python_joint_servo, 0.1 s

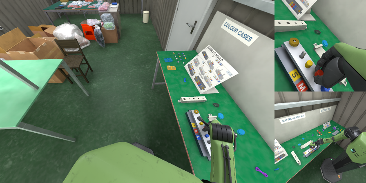R joints -6 27 125 -92 48, 419 -312 86, 0 0 -100, 78 -62 0, 11, tips 15 34 124, 24 59 125, 6 61 125, -10 43 56. Torso joints 746. Base. Camera 117 28 691, 54 23 -81, 39 -92 0
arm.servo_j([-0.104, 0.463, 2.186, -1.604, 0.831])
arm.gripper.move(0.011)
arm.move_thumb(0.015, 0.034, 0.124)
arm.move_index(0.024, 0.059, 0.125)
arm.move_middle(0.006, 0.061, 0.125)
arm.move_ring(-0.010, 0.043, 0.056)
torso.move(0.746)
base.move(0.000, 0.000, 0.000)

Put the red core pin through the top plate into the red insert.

arm.servo_j([-0.113, 0.461, 2.172, -1.578, 0.828])
arm.gripper.move(0.000)
arm.move_thumb(0.016, 0.043, 0.122)
arm.move_index(0.023, 0.054, 0.123)
arm.move_middle(0.006, 0.057, 0.123)
